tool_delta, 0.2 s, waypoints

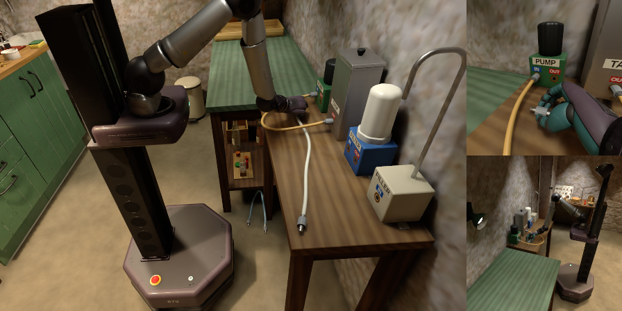R 218 585 1027, 12 75 65, 98 -20 5, 15, tips 16 32 124, 24 62 125, 6 63 125, -10 41 63, -21 39 57. Base. Camera 1402, -4 62 78, 100 7 0

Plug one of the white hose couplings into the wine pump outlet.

R498511473495498508486t501517494i498491497m500491496r500500496l500501497 B500500500
